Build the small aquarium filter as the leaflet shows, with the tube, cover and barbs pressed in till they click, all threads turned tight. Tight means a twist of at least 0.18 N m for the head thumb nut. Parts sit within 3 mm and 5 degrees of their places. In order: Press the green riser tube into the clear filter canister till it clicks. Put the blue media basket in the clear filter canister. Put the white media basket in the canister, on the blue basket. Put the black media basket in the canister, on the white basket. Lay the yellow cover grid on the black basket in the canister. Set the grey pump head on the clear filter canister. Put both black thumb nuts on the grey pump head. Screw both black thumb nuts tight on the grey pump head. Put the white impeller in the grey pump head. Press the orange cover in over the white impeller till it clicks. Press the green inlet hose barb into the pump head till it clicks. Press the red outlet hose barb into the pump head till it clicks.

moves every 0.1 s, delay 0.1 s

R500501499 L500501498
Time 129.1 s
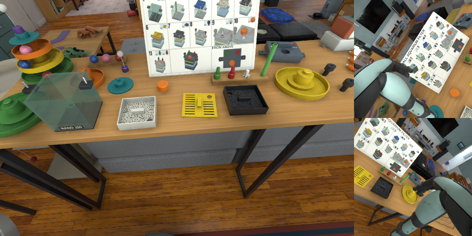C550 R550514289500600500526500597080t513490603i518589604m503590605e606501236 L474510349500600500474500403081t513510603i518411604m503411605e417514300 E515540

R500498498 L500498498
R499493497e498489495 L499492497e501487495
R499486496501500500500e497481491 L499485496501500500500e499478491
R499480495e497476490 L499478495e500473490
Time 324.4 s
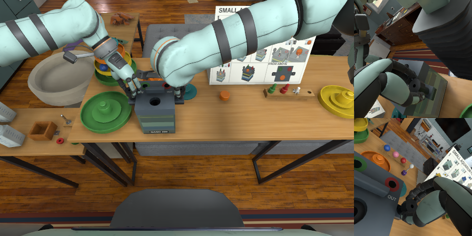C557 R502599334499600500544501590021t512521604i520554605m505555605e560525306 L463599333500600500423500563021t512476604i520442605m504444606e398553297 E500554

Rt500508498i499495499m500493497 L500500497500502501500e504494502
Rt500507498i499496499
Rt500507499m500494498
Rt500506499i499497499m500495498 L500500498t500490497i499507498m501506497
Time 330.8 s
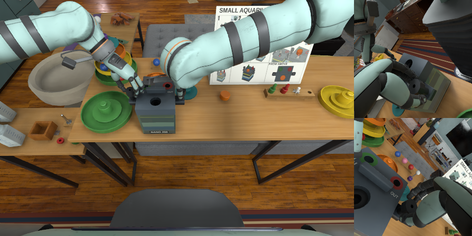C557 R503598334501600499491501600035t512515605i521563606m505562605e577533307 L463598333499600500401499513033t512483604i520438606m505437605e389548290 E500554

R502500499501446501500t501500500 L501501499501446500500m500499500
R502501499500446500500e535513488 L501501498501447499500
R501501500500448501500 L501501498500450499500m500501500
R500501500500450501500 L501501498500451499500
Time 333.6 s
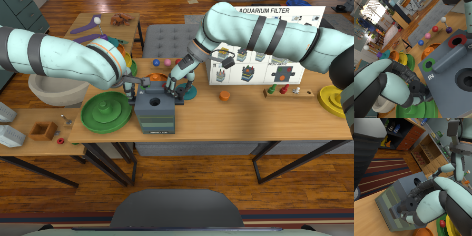C557 R503599334501600500401501484022t513522604i520557605m505557605e588553305 L463599333499600500495500400021t514478604i520445606m506443605e392536292 E500554

R500500499501553501500t501513497 L499501499499554500500i499509497
R500501499500552501500 L499501499500553499500
R500501499499550501500 L499501499500551499500
R500500499500549501500 L499501500500549499500
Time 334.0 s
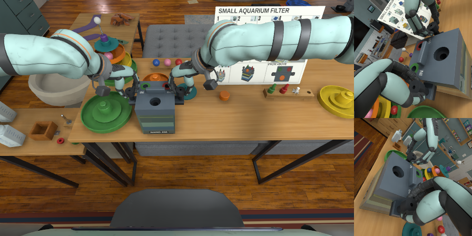C557 R503599334500600499419501558022t513522604i520557605m505557606e592540303 L463599333498600500425498434021t514478604i521445606m506443605e383539284 E500554

R500500499500551500500 L500501500500550499500
R499501500500553500500 L500500500500552499500
R499501500501554500500 L500500500499554499500
R500500500501553499500e447471506 L500500500499554499500
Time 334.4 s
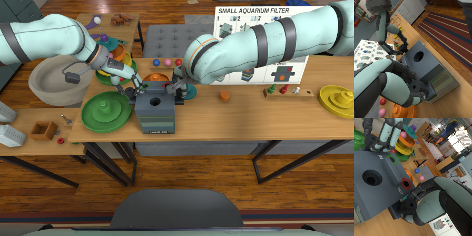C557 R502599334499600500484500599022t513522604i520557605m505557606e578532307 L463599334499600500400499507021t514478604i521445606m506443605e387547289 E500554

R500500500500553499500 L501500499500554500500
R500500500500547499500 L501500499500547500500
R501500499500527499500 L501500499500526500500
L502500499500508500500
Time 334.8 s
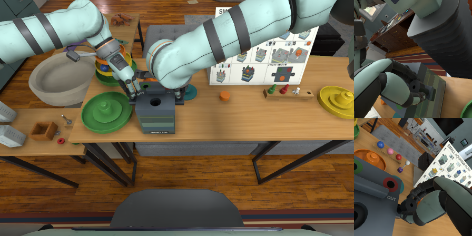C557 R503599334499600500545500589022t512522604i520557605m505557606e559523306 L463599334500600500424500565021t514478604i521445605m506443605e398551298 E500554

hold
Rt501510497i500497499m500494497
Rt501509498m500495498
hold
R502499499 L502499498
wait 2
Rt501506499i499499500m500496499 L502499498500499501500t499491498i499506499m500505498
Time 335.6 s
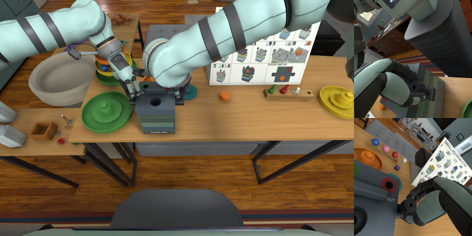C557 R503599334500600500546500589023t512521604i520557605m505557605e559523306 L463599333500600500424500565021t514478604i521445605m506444605e399551298 E500554

R502500498500499500500t500502500i500499500m500499500 L502499498500498501500t500498500i500501500m500501500
R501500498500497500500t500499500i500501500m500501500 L502500499500497500500t500501500i500499500m500499500
R501500499501494500500t500499500i500501500m500502500 L501500499500494500500t500501500i500498500m500498500
R502500499500480500500t500498500i500502500m500502500 L501500498500479500500t500501500i500498500m500498500
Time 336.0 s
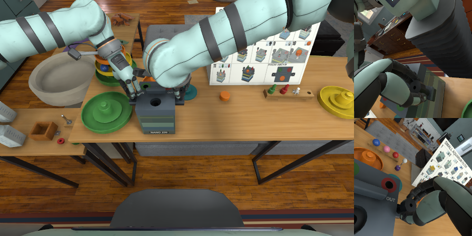C557 R503599334500600500543500590025t512520605i520558605m505558606e560523306 L463599333500600500422500562025t514480605i521444606m506443606e398551297 E500554

R501501499500465500500t500498500i500503500m500503500 L501500498500462500500t500502500i500497500m500497500e476492481
R502501498500459501500t500495500i500504500m500505500 L501501499501455500500t500505500i500493500m500495500
R502501498500457501500t500496499 L501501499501454500500i499495500
R502501499500456500500i500502500 L501500499500454500500t499502500
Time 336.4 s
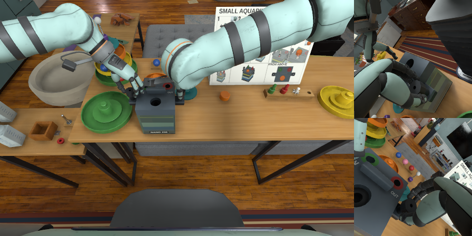C557 R503599333500600500493500600033t512516605i520561605m505562606e578533306 L463599334499600500401499510033t514484605i521438606m506438606e387546288 E500554

R501501499501456500500t500499500 L501500499500454499500
R501501499500456501500i500501500 L501501499501453499500
R501501499500457501500t500501500 L500501498500454500500
R501501500500457501500 L501500498500454500500
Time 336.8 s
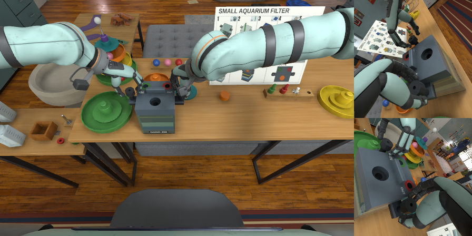C557 R503599334501600500432501574036t512515604i520563605m505564606e591540303 L463599333499600500418499443035t513485605i520437606m506437606e384538283 E500554

R501501500500457500500 L501500500501453500500
R500501500500456500500 L501500501501453500500
R500500500500459501500 L501500501501456500500
R500500499500475501500 L500500500501472500500
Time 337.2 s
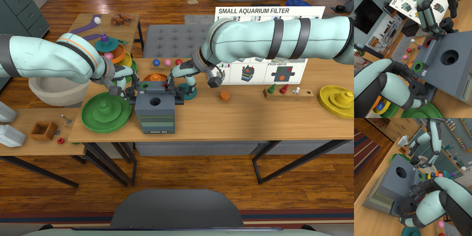C557 R503599334501600500401501517035t512516604i520563605m505564606e592547304 L463599333500600499474499403035t513485605i520437606m506437606e390536289 E500554

R500501498500491501500
hold
hold
hold
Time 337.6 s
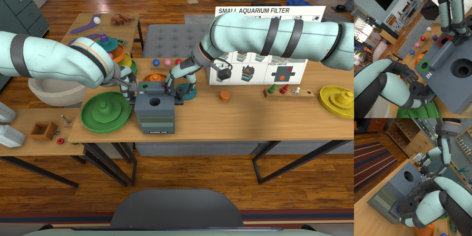C557 R502599334499600500400499502035t512516604i520563605m505564606e591549304 L463599333500600500490500401035t513485605i520437606m506437606e391535290 E500554

hold
L500502500
hold
R500501499 L500502499
